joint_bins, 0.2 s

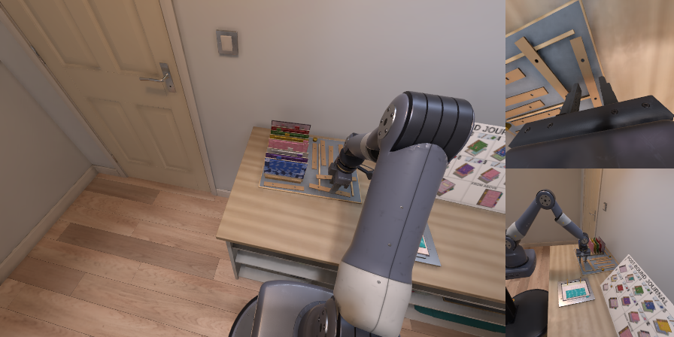R joints 5 51 82 5 47 84, 551 -28 46, 1 6 -100, -100 3 -1, 36. Torso joints 511. Base. Camera 16 170 731, 62 14 -77, 22 -97 0

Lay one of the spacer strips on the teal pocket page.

127 133 128 128 124 129 84 128 128 128 128
